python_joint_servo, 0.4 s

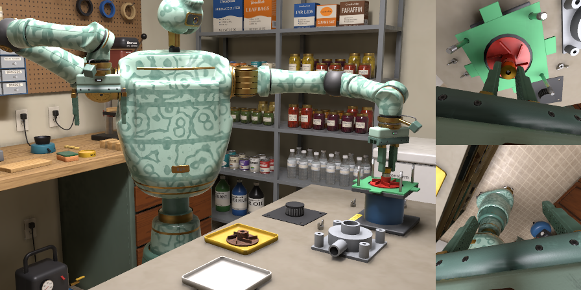R joints 145 54 -123 124 -93 100 -151, 363 -242 332, 0 0 -100, 0 -100 0, 110. L joints 92 78 -92 78 -121 103 -23, 429 573 173, -1 0 -100, 16 -99 0, 25. Torso joints 375. Base. Camera 1687 -214 493, -96 21 -18, 22 98 0
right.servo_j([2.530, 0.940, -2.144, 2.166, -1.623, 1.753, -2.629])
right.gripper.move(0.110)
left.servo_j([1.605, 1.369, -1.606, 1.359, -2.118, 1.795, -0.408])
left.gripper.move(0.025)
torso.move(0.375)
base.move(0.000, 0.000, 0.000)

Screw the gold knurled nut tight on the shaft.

right.servo_j([2.531, 0.940, -2.143, 2.168, -1.623, 1.753, -2.628])
left.servo_j([1.622, 1.377, -1.626, 1.364, -2.103, 1.784, -1.358])
left.gripper.move(0.015)
